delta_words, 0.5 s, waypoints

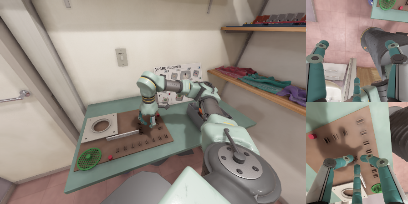R -19 420 381, 0 100 -1, -53 -1 -85, 21, tips 0 -19 147, 16 9 147, -16 9 146. L -395 181 -46, 0 100 0, 58 0 81, 142, tips 0 82 147, 71 -41 147, -71 -41 147. Base. Head -42 36. Camera 528, 0 59 81, 100 0 0

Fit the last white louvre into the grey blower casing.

R left 129 down 24 near 16 tipaway 1 ccw 41 tipleft 1 open 1t500500500i500500500m500500500 L right 0 tipaway 0 B500500500
